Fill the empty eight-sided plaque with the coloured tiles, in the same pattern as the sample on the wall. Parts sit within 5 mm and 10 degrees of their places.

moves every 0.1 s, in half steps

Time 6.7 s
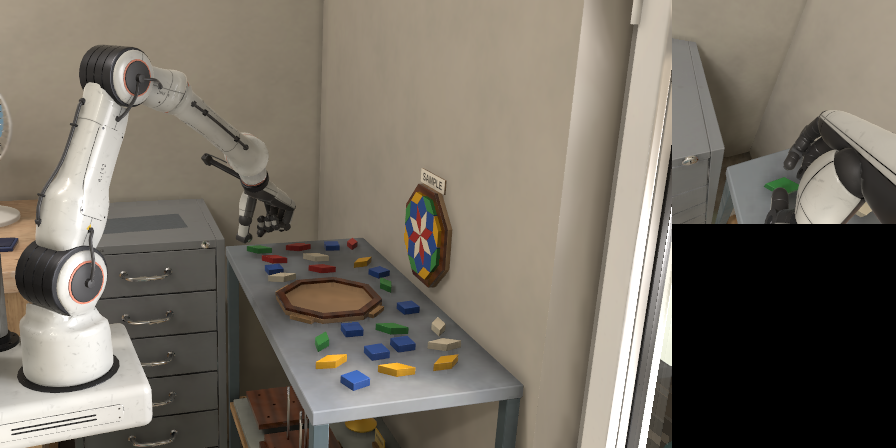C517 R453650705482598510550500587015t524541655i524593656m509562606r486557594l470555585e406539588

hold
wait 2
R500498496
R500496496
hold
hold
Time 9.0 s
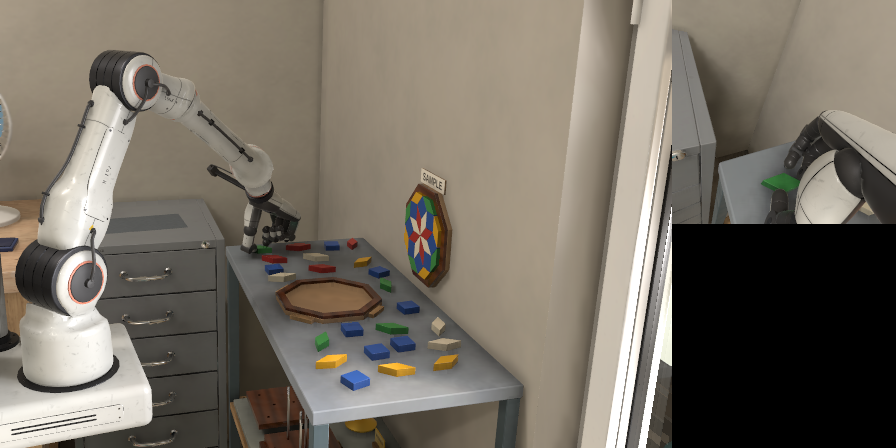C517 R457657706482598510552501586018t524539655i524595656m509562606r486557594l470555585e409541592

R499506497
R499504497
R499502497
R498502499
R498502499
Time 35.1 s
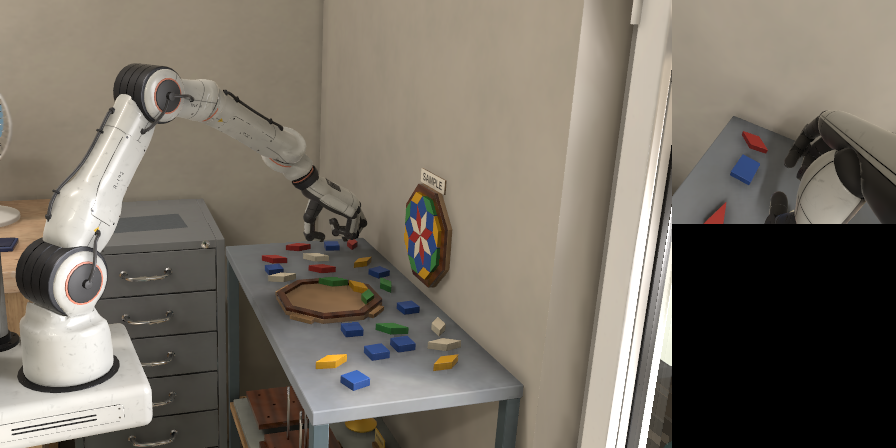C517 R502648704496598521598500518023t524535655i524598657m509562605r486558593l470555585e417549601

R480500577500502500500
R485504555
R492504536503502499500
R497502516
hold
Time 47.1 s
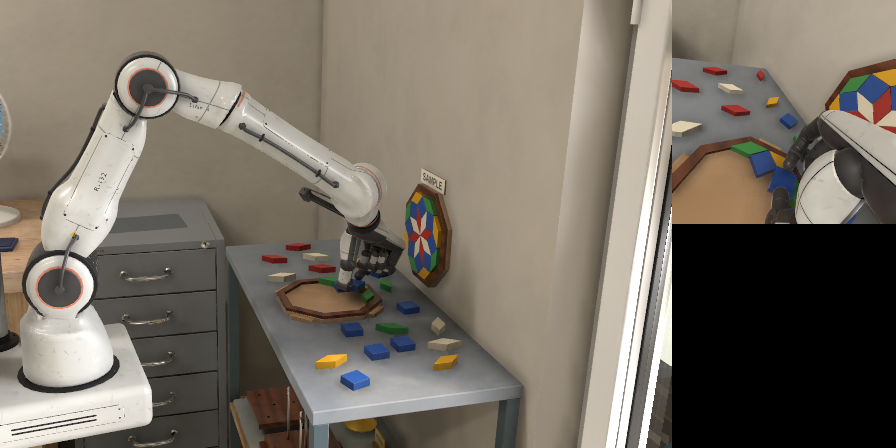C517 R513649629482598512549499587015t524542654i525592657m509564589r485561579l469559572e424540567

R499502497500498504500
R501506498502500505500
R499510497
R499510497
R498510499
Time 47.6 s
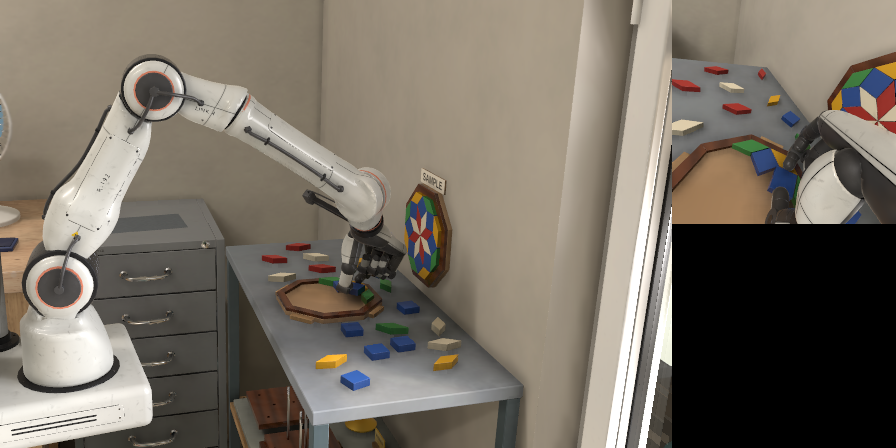C517 R513651629479597512549500587015t524542654i525592657m509564589r485561579l469559572e427541568

R500506500
R503502504
R506500505
R508500506
R506498505t500503499i500496498
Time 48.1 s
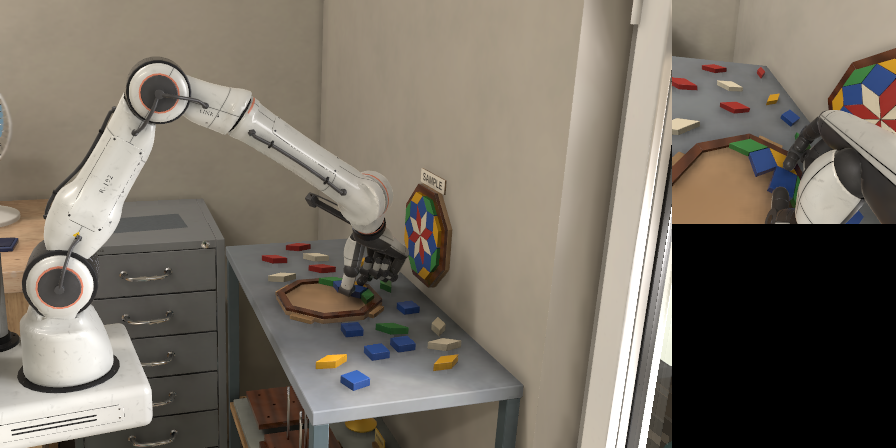C517 R515652631479597512549500587015t524542654i525592657m509564589r485561579l469559572e428542568

R503496504t500501500i500499500
Rt500499500i500501500
Rt500499500i500502500
Rt500498500i500503500
Rt500497500i500504500m500499503r500499502l500499502
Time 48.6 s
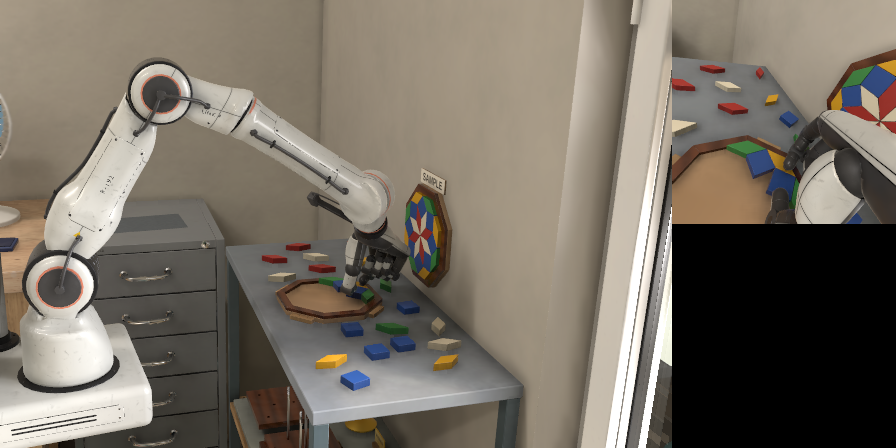C517 R516652631479597512549500587017t524540655i525594657m509564589r485561579l469559572e429542569

Rm500499508
R497496501m500497510r500497508l501497507
R494486508i499500500m500499510r500498506l501499505
R487480523t500503500i499496500m499500509r500498510l501498509
R474482545i500498499m499501505l501499506
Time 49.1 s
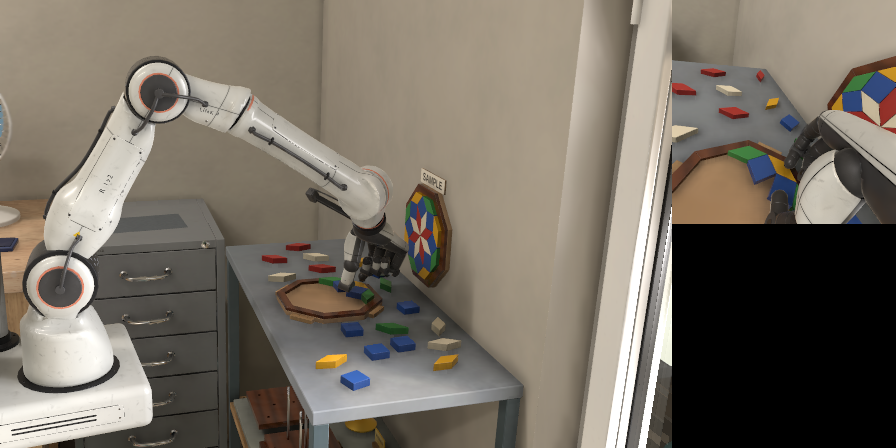C517 R515650633479597512549500587020t524538655i524596657m509561601r486558587l469557579e427542569

R461488568499498497500t500505499i500497499m500501498r500500501l501500501
R451494583t500499500i500499500m500500501r500500501l501500501
R448496588499498497500t500500499i500497499m501500500r500501500l501500500
R448498588t500499500i500500501m500500503r500500502l500500502
R450496585501498498500t500501500i500498500m500500501l500500501
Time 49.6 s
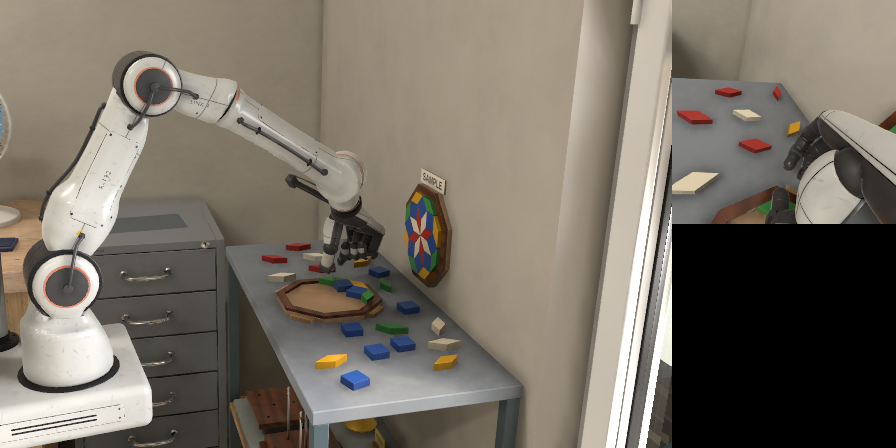C517 R503649655481598510547500588015t524541654i524592656m509562604r486557593l470556584e422540575

R454498578t500500501i500501501
R461500568501498498500m500500501
R474504545
R483504525
R490502511
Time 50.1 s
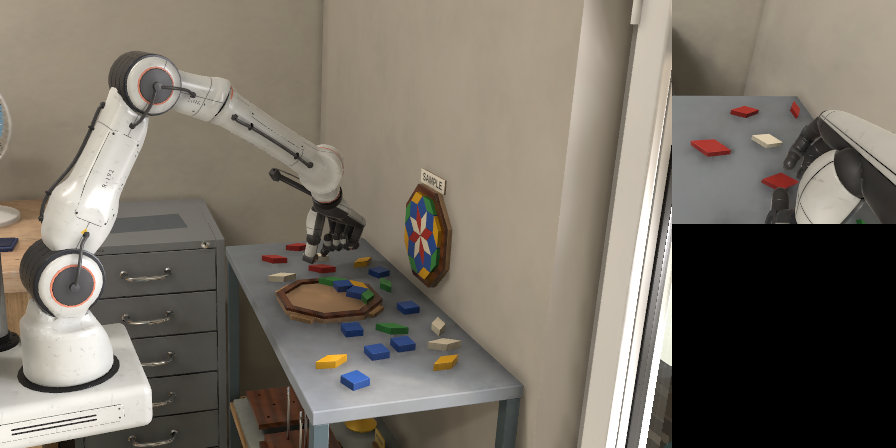C517 R494650671481598509546501589015t524541655i524593657m509561606r486557594l470555585e420541581

R497498501503500499500
hold
hold
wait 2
R499498497
hold
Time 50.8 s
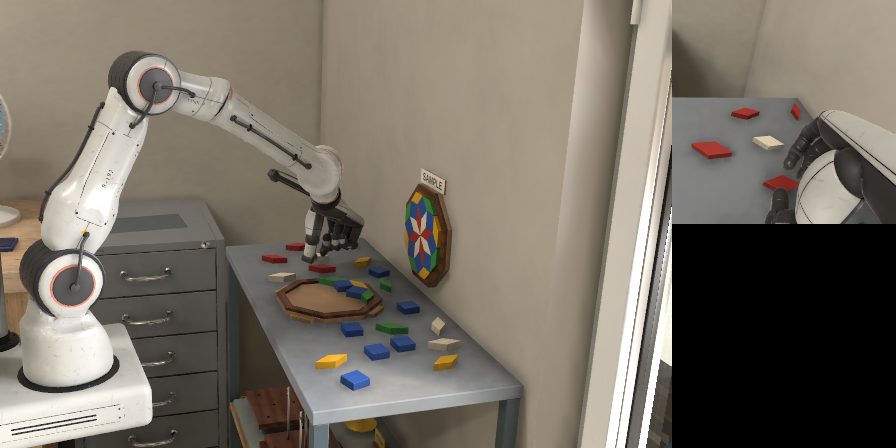C517 R494650672482598510546500589015t524541655i524593657m509561606r486557594l470555585e420541580

hold
R509514504
R514528511500502500500
R511528510
R504512502t500503500i500497500
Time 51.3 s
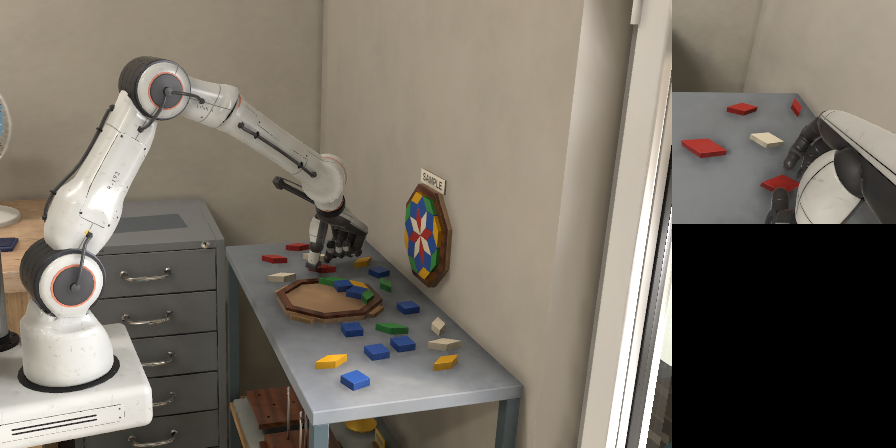C517 R496655674481598510547500588015t524541655i524593657m509561606r486557594l470555585e423543583

R499502497t500508500i501491500
R499500497t500511500i501487500
Rt500509500i501494499
Rt500497499i500498498
Rt501499497i501496496m500500498r500500499l501500499
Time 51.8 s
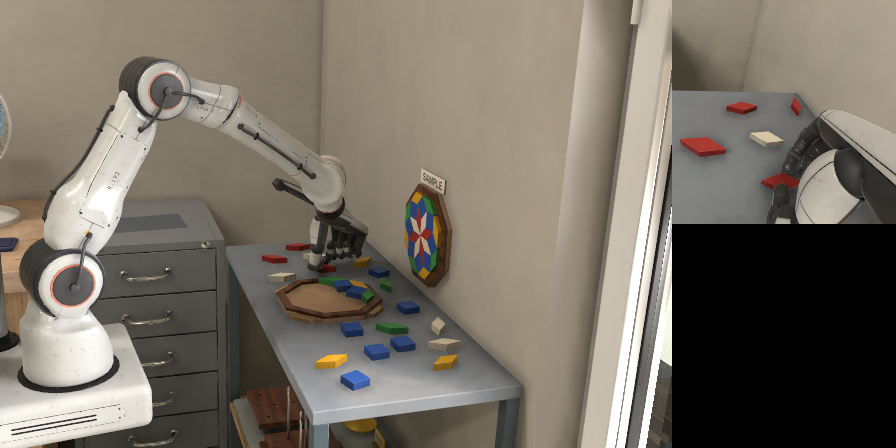C517 R496656674482598510547500588007t524546655i525586657m509561606r486557593l470555585e423543583

Rt501501497i501494497m500499495r500500496l501501496
R497494496t501504498
R498480495t500506498i500495499m500500495r500500496l501501496
R501464489500496500500i501495499m500500495r500500496l501501497
R507454468500484500500m500500495r500501496l501501497
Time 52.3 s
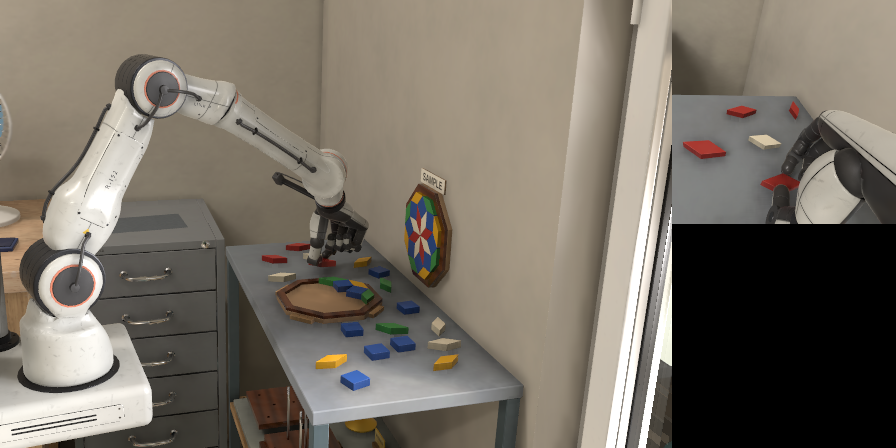C517 R496651672482598510545500590007t524545654i525585657m509561597r486557587l470557578e422542582

R512458443500472500500i501494497m500500496r500501496l500501497
R516474430500464500500m500500496r500501496l500501497
R516490426499462502500m500500496r500501496l500501497
R515498423499460502500
R516500421499460502500m500502498r500501497l500501497
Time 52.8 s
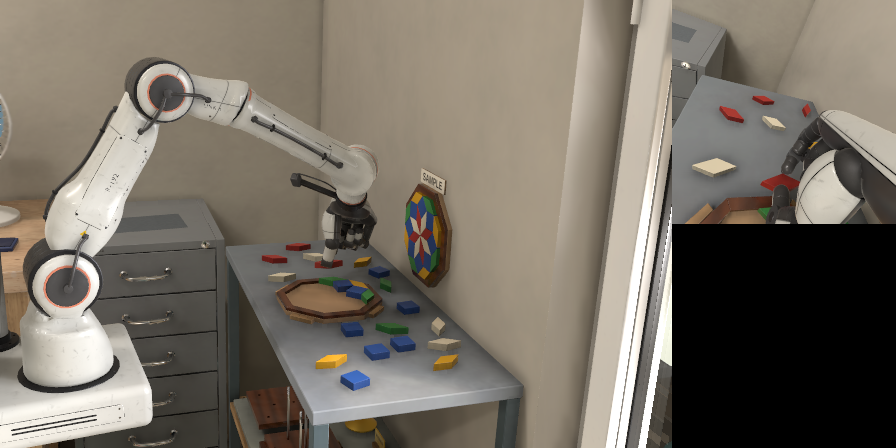C517 R500646653481598504512499599007t524545655i525585657m509561591r486559582l470559574e427543577

R515500423499462502500
R515500423498462504500m500502498r499502498
R515502423498460504500
R514506429498464504500
R510510447496472503500
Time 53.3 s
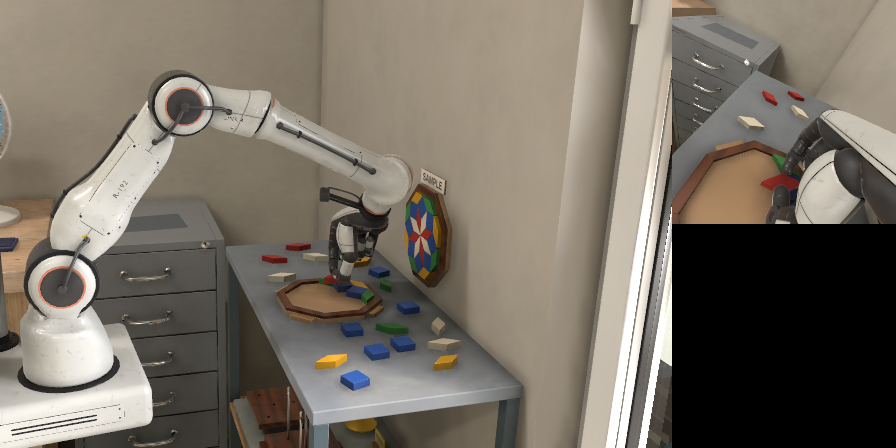C517 R504647635481598498481498598008t524545655i525584657m509564589r486560579l469559572e436548574

R506512465496482503500
R502508481497490501500
R502502492499496502500
hold
R498500499
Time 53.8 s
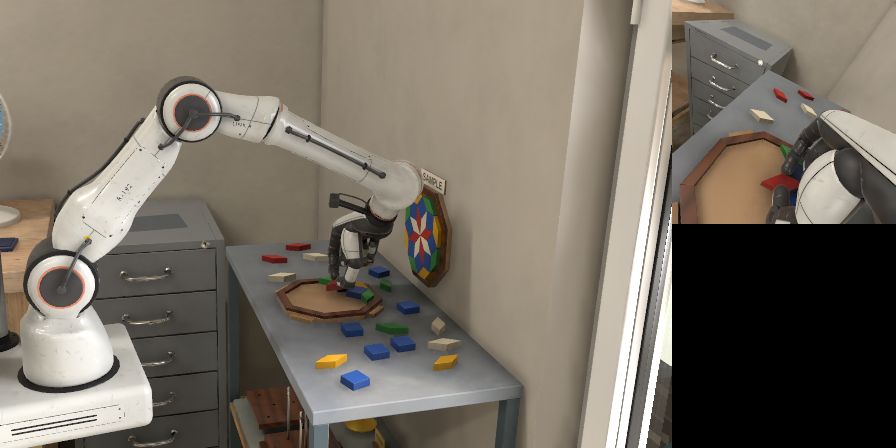C517 R505649630480598495473499596008t524545655i525584657m509564589r486560579l469559572e440550574

hold
hold
hold
R497498501
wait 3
R499500497
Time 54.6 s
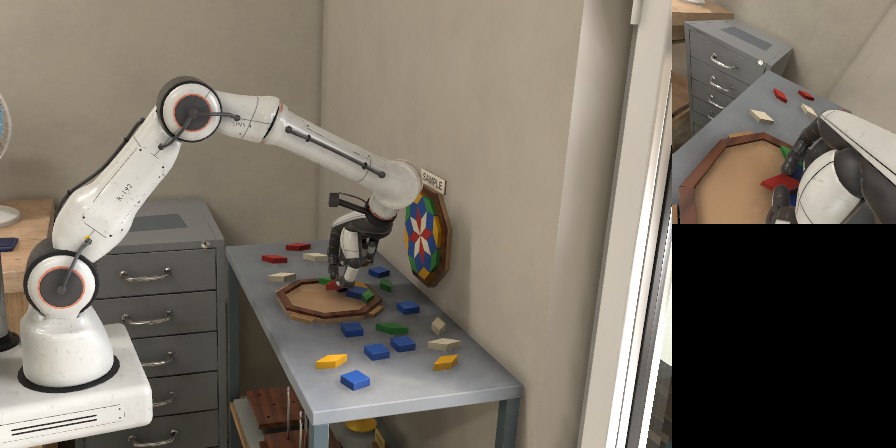C517 R505648630480598495473499596008t524545655i525584657m509564589r486560579l469559572e439550574

R499504497502498501500
R499508497
R499508497
R498508499
R498510499
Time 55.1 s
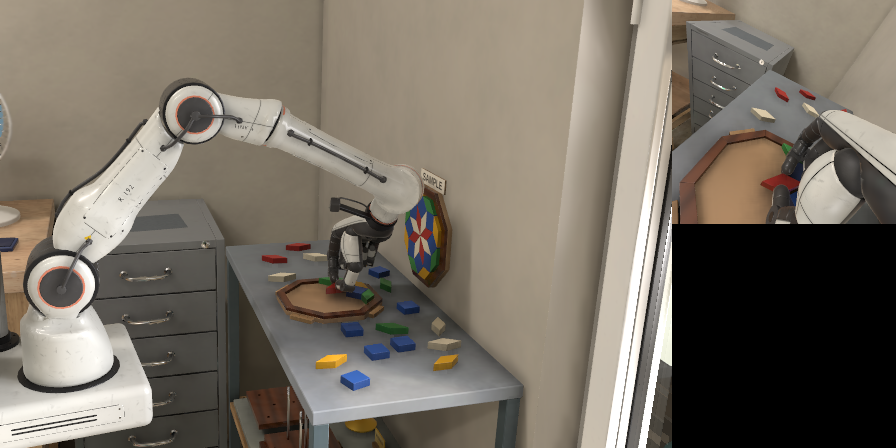C517 R505651630479598496472498596008t524545655i525584657m509564589r486560579l469559572e441551574

R500508500
R505502503501500498500
R506500505
R505502507
R507502508t501505498i501495498r500501500
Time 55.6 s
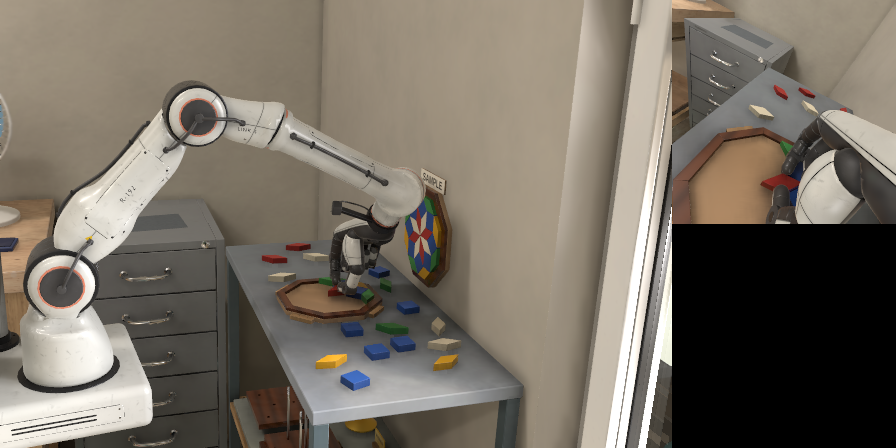C517 R506652631480598496472498596008t524545655i525584657m509564589r486560579l469559572e442552575

Rt500502499i500498499
R502498501t500499500i500501500r500499500
Rr500499500
Rt500498500i500503500
Rt500496500i499507500m500499503r500499502l500499502
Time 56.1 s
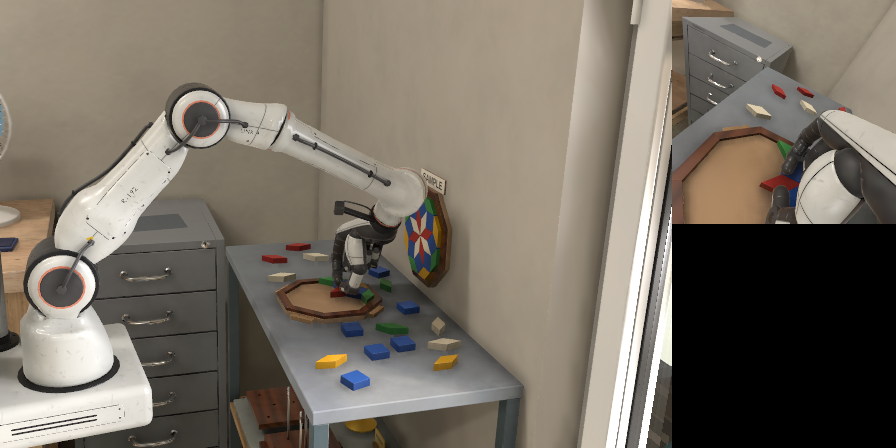C517 R507652632480598496472498596009t524544655i525585657m509564589r486560580l469559572e443553575

Rt500498500
Rr500500502
R498496499i500502500l501500501
R496488505500502500500
R493480514500506500500t500499500i500501500m500500504r500499503l501500502
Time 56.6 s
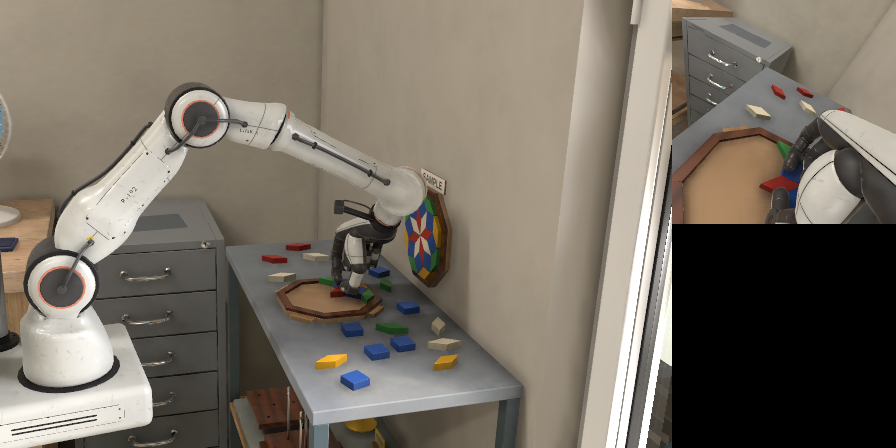C517 R507652633480598496472498596015t524541655i524592657m509563592r486559582l469558574e442553575

R486480538500516500500m500499508r500498506l501498505
R479486563500526500500m500500509r500499506l500499505
R473494578500532500500m500500507r500499506l500500504
R472496586501536498500m500500505r500500503l500500502
R470496585501536498500r500500503l500500502
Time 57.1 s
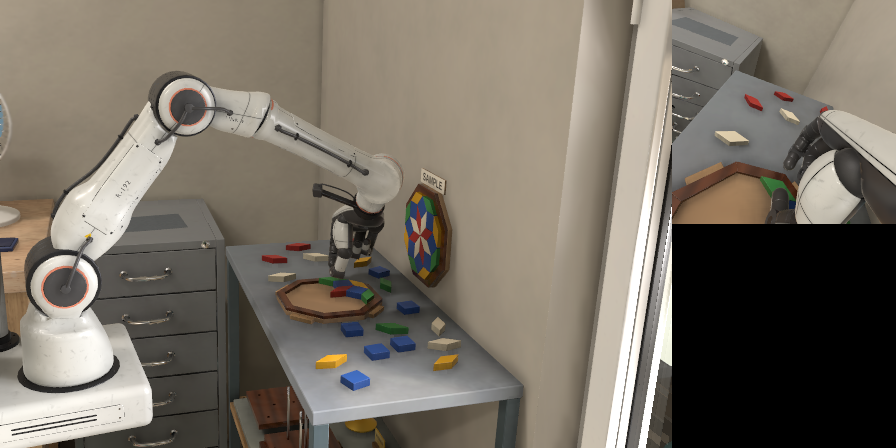C517 R502649650478598500496499600016t524540655i524593657m509562604r486557591l469557581e435548578

R470496585501536498500r500500503l500500502
R472496586504536497500
R471498588504536497500l501499501
R469496587501538498500m499500501l501499501
R470498585501538498500l501499501
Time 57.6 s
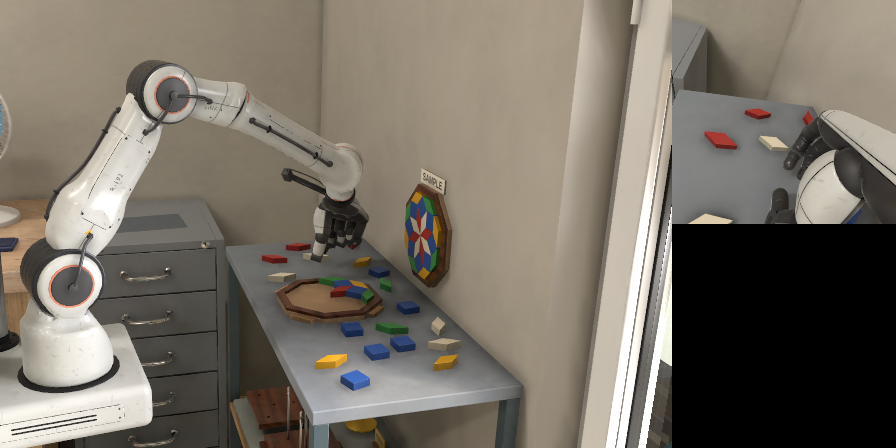C517 R495649672479598505526500597016t524540655i524593657m509562605r486557594l469557583e425544584

R472498580502534496500l500499501
R474498572504530497500l500499501
R480502555504522497500
R485506535502516496500
R492504516
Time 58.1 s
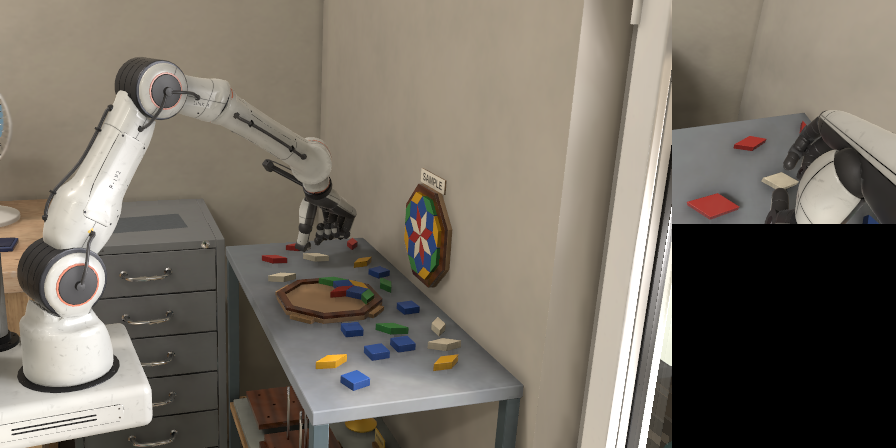C517 R489650691482598511552500586016t524540655i524593657m508562605r486557594l469555584e420544589

R496500505
hold
hold
hold
hold
R500498496
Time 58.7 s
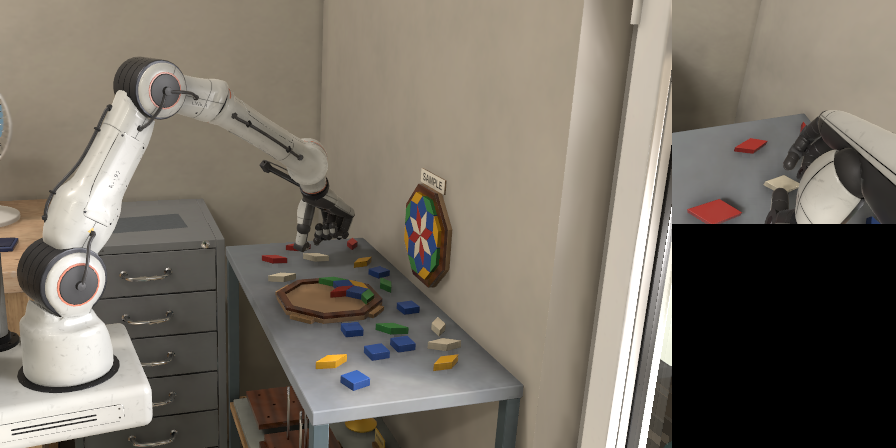C517 R489650692483598511552499585016t524540655i524593657m508562605r486557594l469555584e420544589

hold
hold
hold
R511512505500502500500
R519528511500504500500
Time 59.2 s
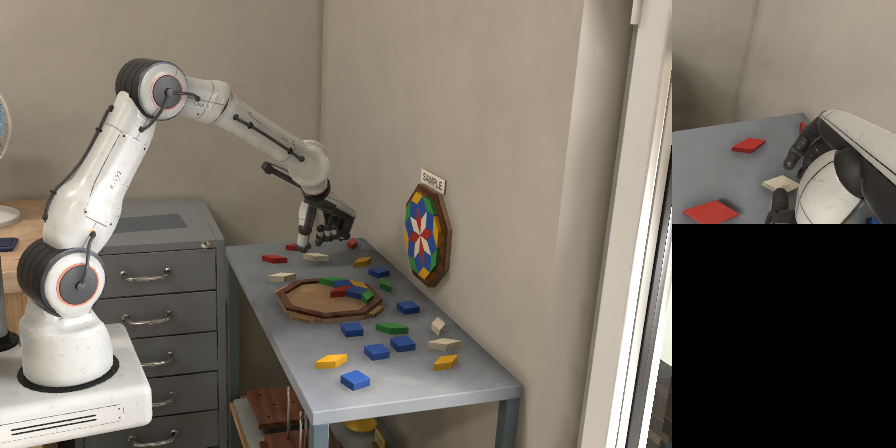C517 R491652693483598511553500585016t524540655i524593657m508562605r486557594l469555584e421545590

R514528509
R504512502t500503500i500497500
R499502497t500508500i501491500
Rt500511500i501487500
Rt500509500i500494499
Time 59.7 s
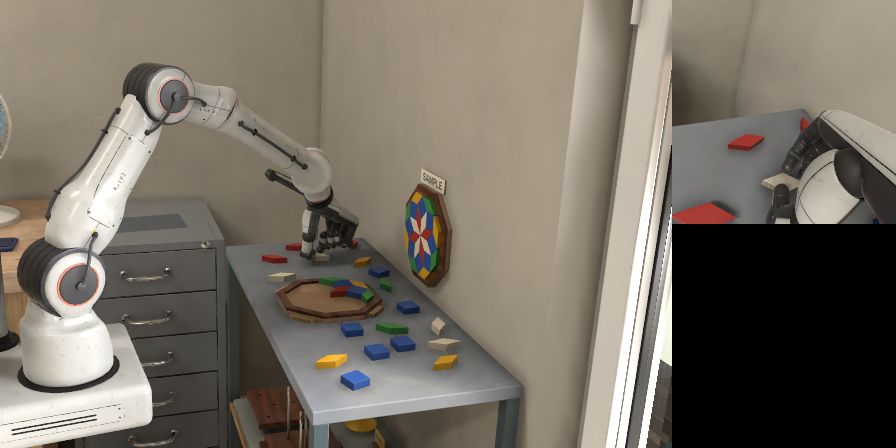C517 R492655694483598511554500584006t524547656i525586659m508561605r486557594l469555584e423547592

Rt500497499i500498498
Rt501498497i501496496m500500499r500500499l501501499
Rt501501497i501493497m501500495r500500496l501501496
R499494497i501495498
R500482496t500506498i501495499m500500495r500500496l501501496
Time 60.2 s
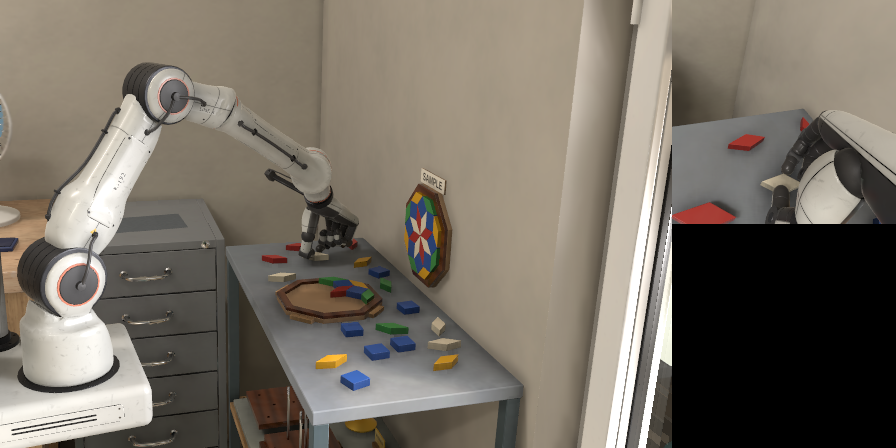C517 R492655694483598511554500584008t525544654i526584656m509562601r486557590l470556580e423547592

R500468491m500500495r500500496l501501497
R506456470r500500496l501501497
R513454446m500500496r500501496l500501497
R518470422500498500500i501494497m500500496r499501496l500501497
R523488407
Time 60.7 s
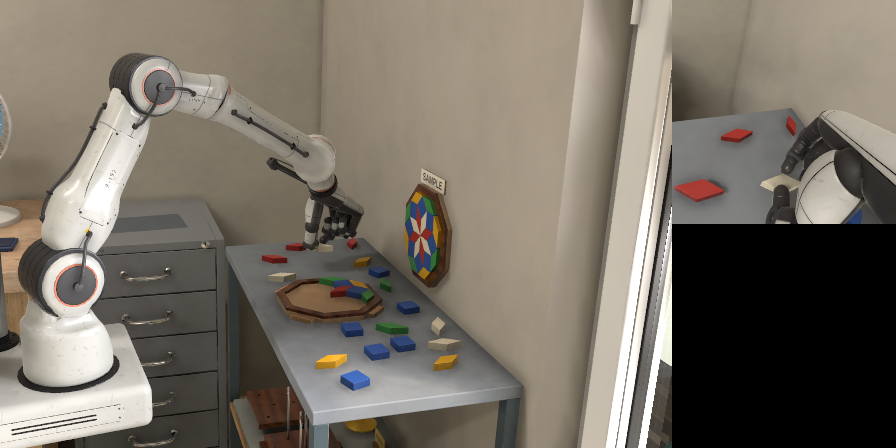C517 R495646681484598512553499585007t524544654i526584657m509562593r486558584l470558575e419542585

R523498402499496502500m500501496r499501496l500501497
R524500400
R523500402
R524500400499498502500m500502499r500502499l500500499
R523500402499496502500
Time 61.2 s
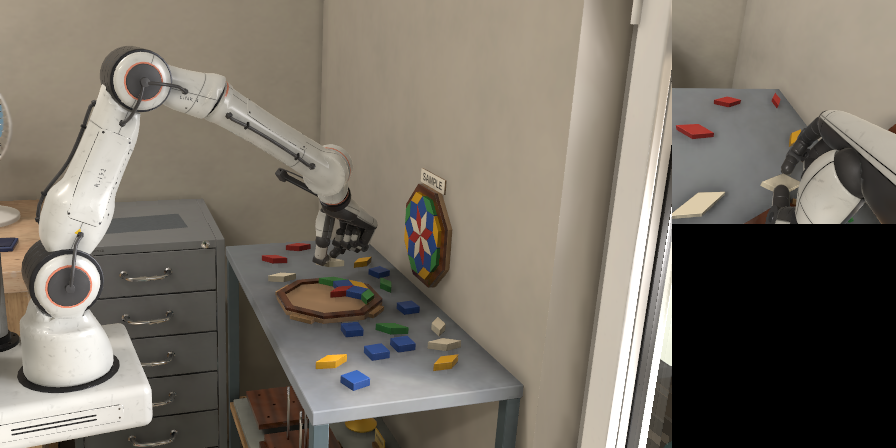C517 R501646658483598512552498585008t524544654i526584657m509563590r486559580l469559573e418539574

R523500402497496501500
R523500402r500502499
R523500402497498501500
R519502414499496502500
R518506426
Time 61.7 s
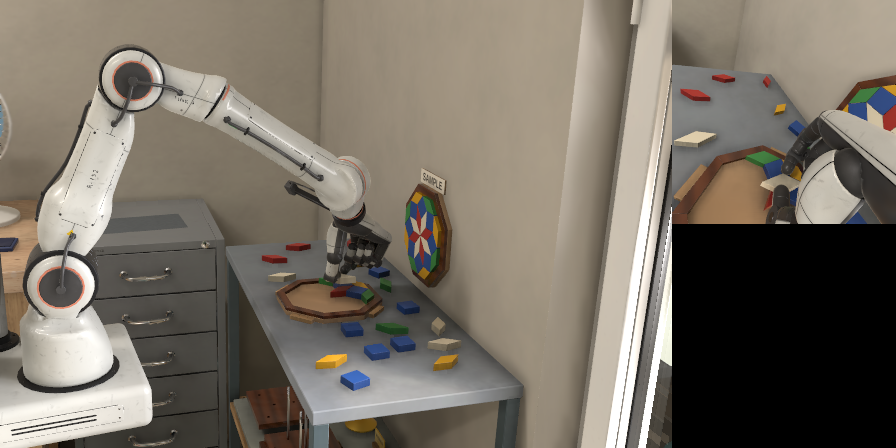C517 R507646631483598512549498587009t524544654i526584657m509564589r486561579l469559572e418537567

R512510448497498501500
R508512466
R502508483
hold
hold
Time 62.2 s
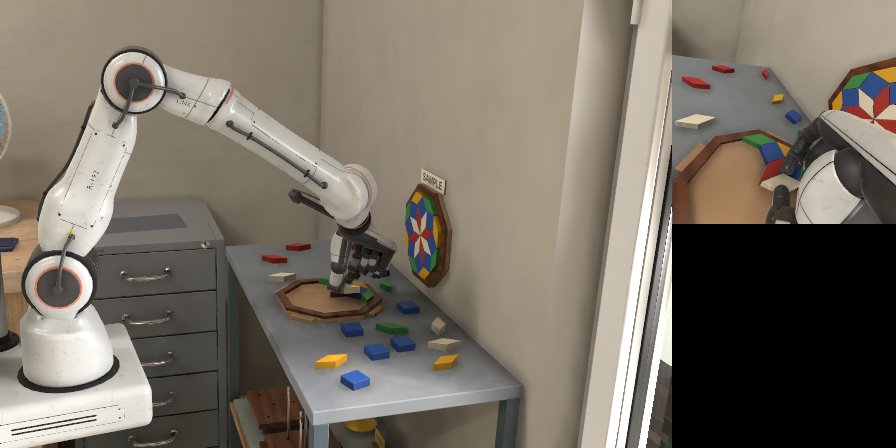C517 R509649625483598511549499587009t524544654i526584657m509564589r486561579l469559572e420538565

hold
hold
hold
R497498501
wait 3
R501500498
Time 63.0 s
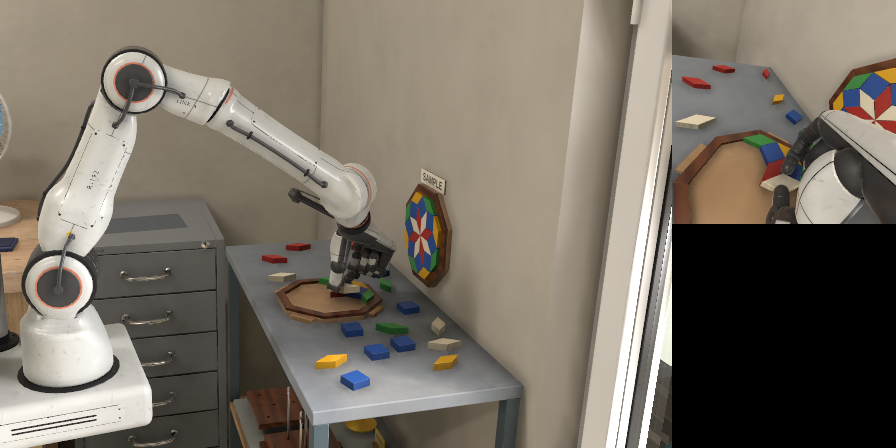C517 R508649625482598511549499587009t524544654i526584657m509564589r486561579l469559572e420538565

R501504498503500504500
R501506498502500505500
R501508498
R500510500
R498510499
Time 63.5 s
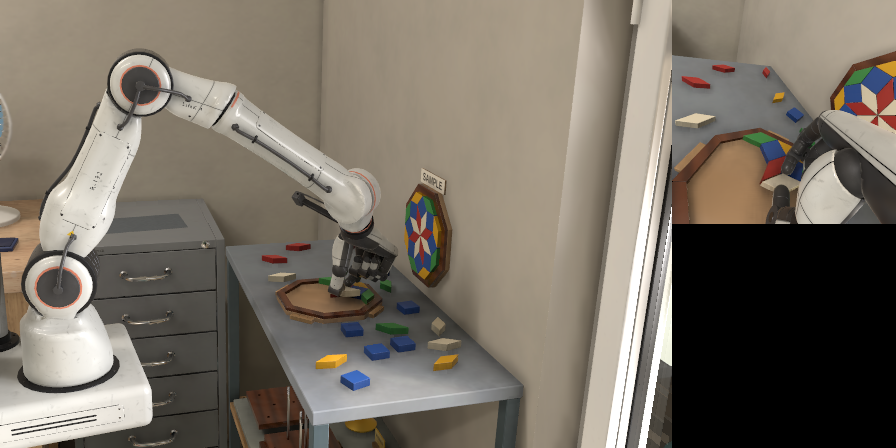C517 R509651625480597511549500587009t524544654i526584657m509564589r486561579l469559572e422539566

R499508502
R502504505
R502502505t501504499i501496498
R501498503t500501500i500499500
R499498502t500499500i500501500
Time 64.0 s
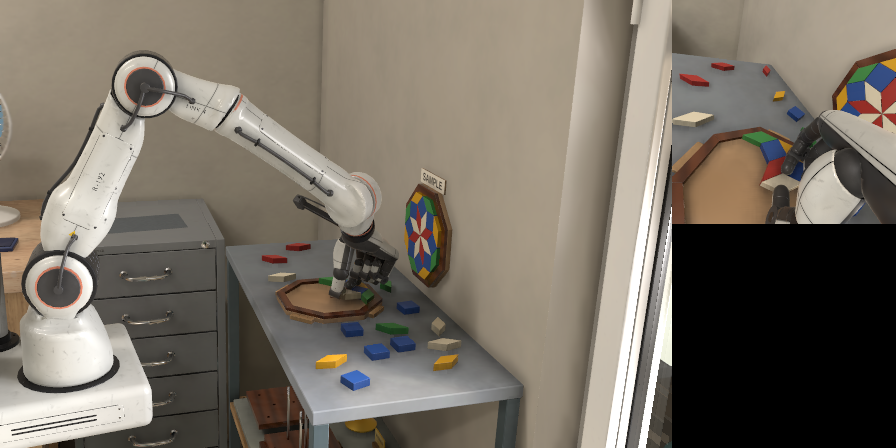C517 R509652626480597511549500587009t524544654i526584657m509564589r486561579l469559572e423540566

Rt500498500i500502500
R498498499t500497500i500503500
Rt500497500i499504500
hold
Rt500501500i499504500m500498505r500499502l500499502
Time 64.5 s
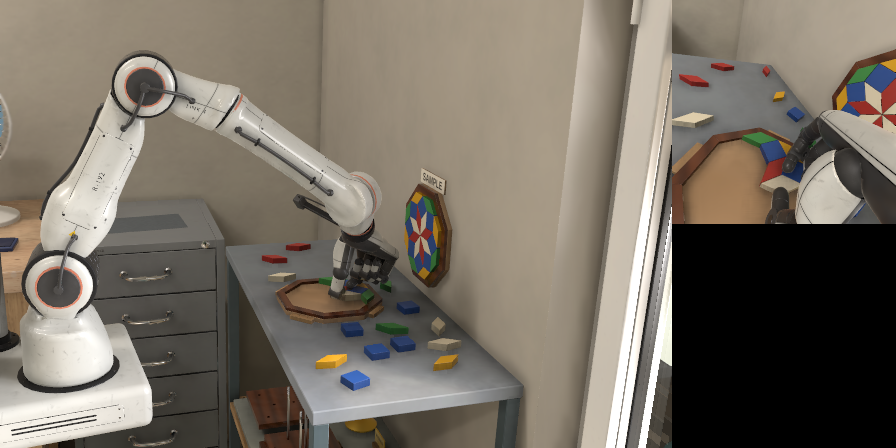C517 R509652626480597511549500587014t524541654i525589657m509564589r486561579l469559572e423540566

R500494496t500501500
R503484488500504500500m500499504r500499502l500499502
R509480471500510500500t500497500i500503500m500500504r500497504l501500502
R522484446500520500500t499493500i499507499m500499507r500496505l502497504
R531490422500528500500m500499508r500498508l501498507
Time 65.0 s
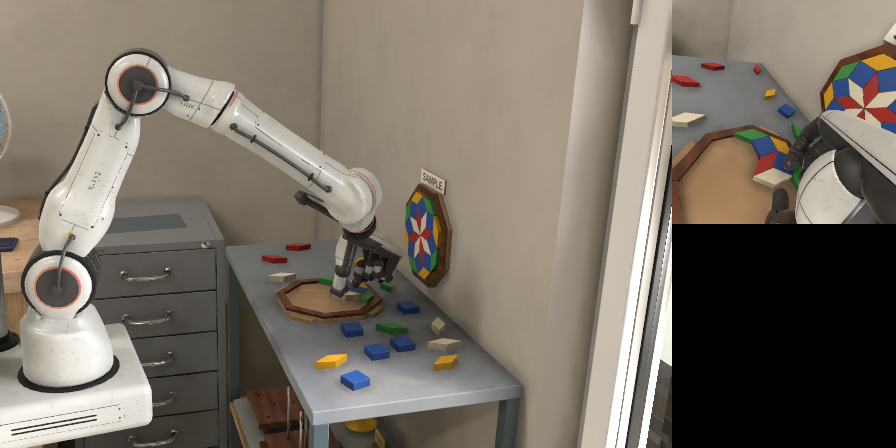C517 R512649620481597513556500583018t524539654i524595657m509562598r486557585l469557576e421538564

R536496411499532497500m500500506r500500506
R538498407499536497500m500500504r500501505l500500505
R538500407498536499500r500500503
R538500407498534499500r500500502l501500502
R540498408496534498500
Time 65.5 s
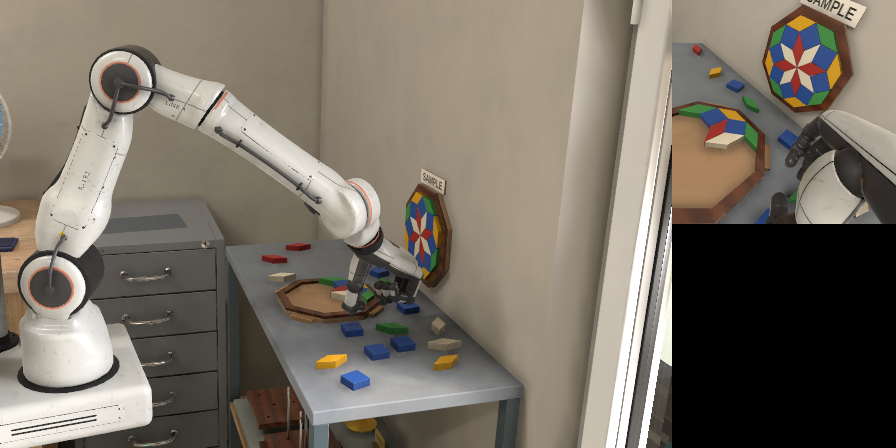C517 R522649598486597518577499564024t523535654i524598656m509561605r486557593l469555583e418537558

R540498408496534498500r500500501
R535500419496532498500l500500501
R527504435496526498500
R517506455496518498500
R510506474498510499500
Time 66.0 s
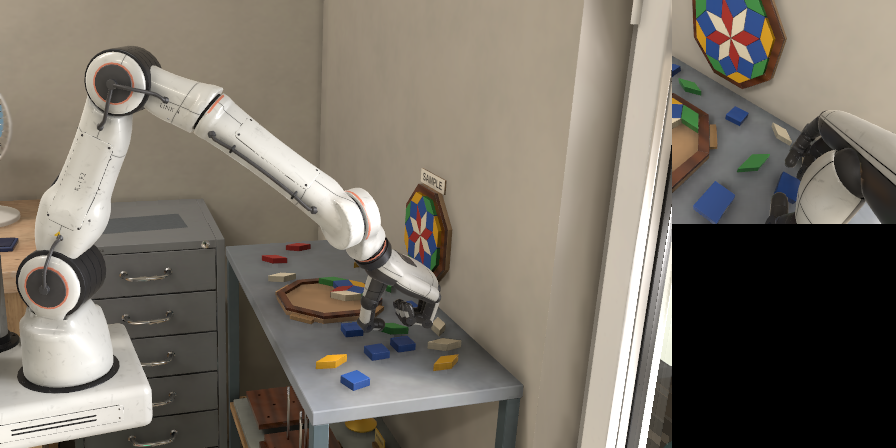C517 R532650576492598521592500538024t523535654i524598656m509561605r486557594l470555585e419537554

R505504489
R502500496
hold
hold
R511514501498502499500
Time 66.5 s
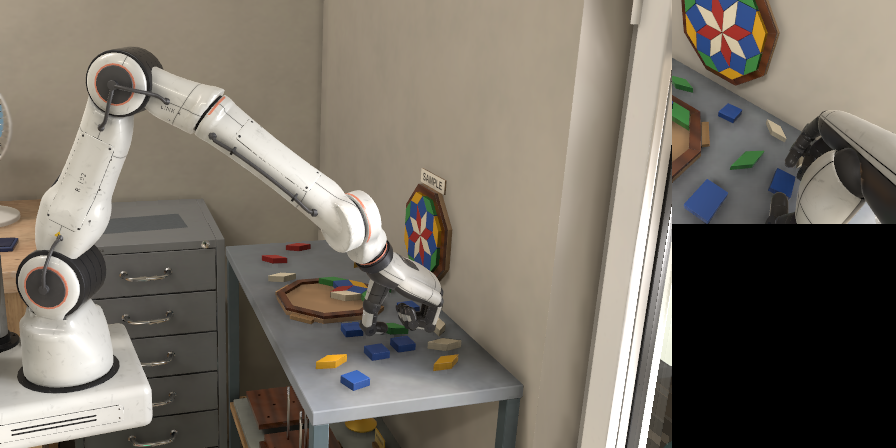C517 R532651575492598520593500537024t523535654i524598656m509561605r486557594l470555585e419537554

R520528501
R515526501
R504512500t500503500i500498500
R498504499t501509500i501492500
Rt501512500i501488500
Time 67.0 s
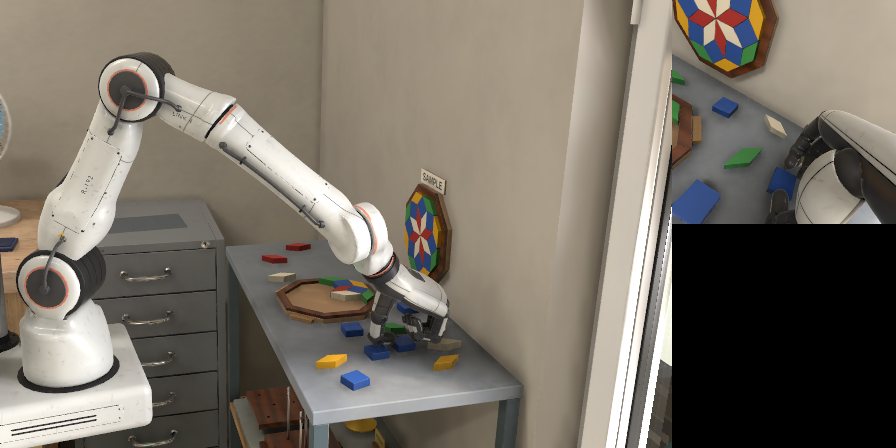C517 R536656575492598520593500536018t524539654i524595656m509561605r486557594l470555585e424539554

Ri501490500
Rt500496499i500499499
Rt500498498i501497498m500500499r500500498l500500499
Rt500501497i501496497m500499495r500500496l501500496
R499496502t501505498i501494498r500500496l501501496
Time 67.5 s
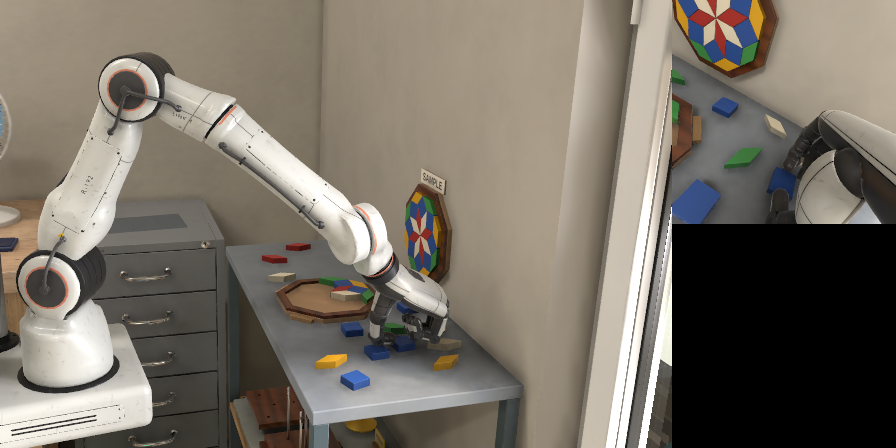C517 R536656575493598520593500536015t524539654i525590656m509561603r486557592l470555583e424539554

R497482501m500500495r500500496l501501496
R495468506m500500495r500500496l501501496
R486456524500502500500t500506499m500500496r499500496
R473458547500504500500m500500496r499501496l500501497
R463472567500504500500m500500496r500501496l500501497
